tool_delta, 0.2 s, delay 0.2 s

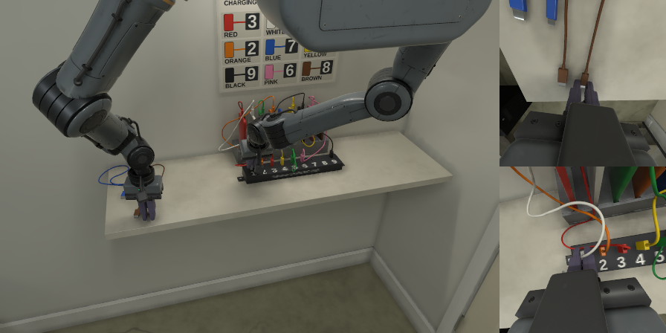R 13 679 1033, -13 86 49, 96 0 26, 7. L -280 722 824, 0 100 0, 100 0 5, 11. Base. Camera 1514, 1 56 83, 100 -1 0

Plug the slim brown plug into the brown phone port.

R498502502500499500493 L500500500500500500489 B500500500
